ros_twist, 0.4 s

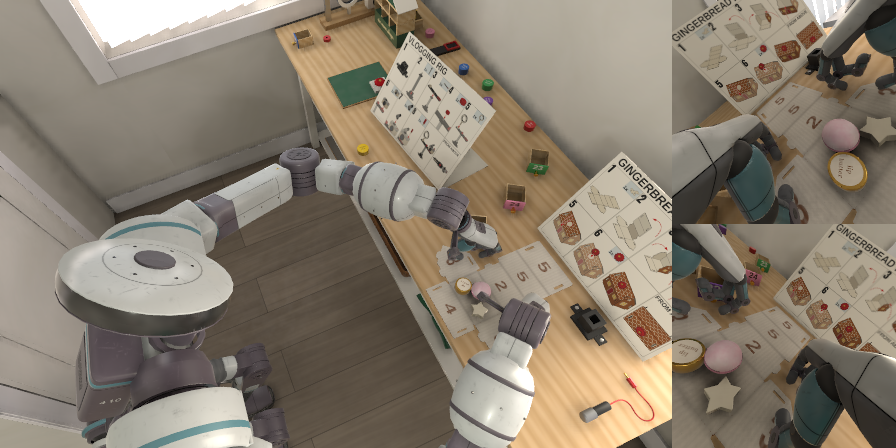R 866 -156 771, -11 -4 -99, 94 31 -12, 26, tips 24 26 133, 25 91 135, 8 54 93. L 856 64 770, -12 2 -99, -96 24 12, 26, tips 24 -26 133, 25 -90 135, 9 -54 93. Base. Camera 392 -378 1915, 11 52 -85, 94 -34 -9

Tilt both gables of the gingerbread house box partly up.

right_twist: {linear: {x: 0.001, y: -0.002, z: -0.029}, angular: {x: 0.00, y: 0.00, z: 0.00}}
right_gripper: {position: 0.026}
right_thumb: {thumb_x: 0.000, thumb_y: 0.000, thumb_z: 0.000}
right_index: {index_x: 0.000, index_y: 0.000, index_z: 0.000}
right_middle: {middle_x: 0.000, middle_y: 0.000, middle_z: 0.000}
left_twist: {linear: {x: -0.001, y: 0.002, z: -0.026}, angular: {x: 0.01, y: -0.01, z: -0.01}}
left_gripper: {position: 0.027}
left_thumb: {thumb_x: 0.000, thumb_y: 0.000, thumb_z: 0.000}
left_index: {index_x: 0.000, index_y: 0.000, index_z: 0.000}
left_middle: {middle_x: 0.000, middle_y: 0.000, middle_z: 0.000}
cmd_vel: {linear: {x: 0.000, y: 0.000}, angular: {z: 0.000}}
